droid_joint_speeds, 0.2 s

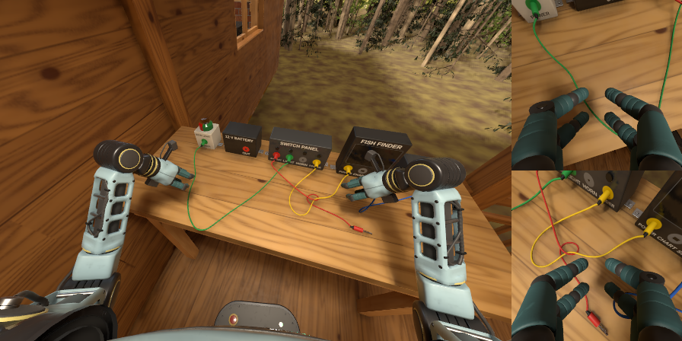R joints 10 26 8 122 42 -103 76, 482 -280 114, 44 24 -87, 47 -88 -1, 20, tips 19 -18 131, 19 18 131, -19 18 131, -19 -18 131. L joints 10 26 7 123 41 -103 77, 481 277 114, 44 -23 -87, -47 -88 0, 20, tips 19 18 131, 19 -18 131, -19 -18 131, -19 18 131. Torso joints 707. Base. Camera 134 7 566, 66 5 -75, 8 -100 0

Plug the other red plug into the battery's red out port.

[0.02, -0.01, -0.03, 0.01, -0.02, -0.01, 0.03, 0.82, 0.000, 0.000, 0.000, 0.000, 0.000, 0.000, 0.000, 0.000, 0.000, 0.000, 0.000, 0.000, -0.01, 0.01, 0.03, -0.02, 0.02, 0.01, -0.03, 0.83, 0.000, 0.000, 0.000, 0.000, 0.000, 0.000, 0.000, 0.000, 0.000, 0.000, 0.000, 0.000, 0.000, -0.041, -0.240, -0.51]
